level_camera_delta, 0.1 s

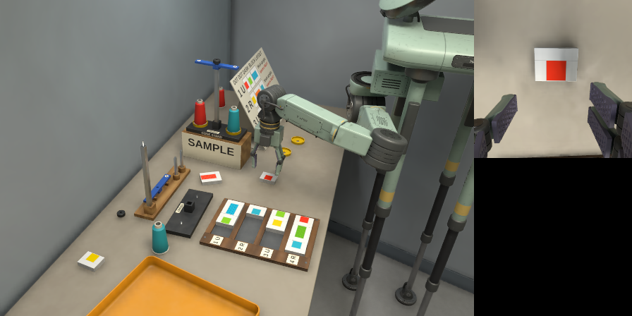R 119 783 1182, 0 100 -1, 93 0 -36, 72. Base. Camera 859, 1 54 84, 100 -3 0

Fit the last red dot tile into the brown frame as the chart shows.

R513518522501501499500 B500500500
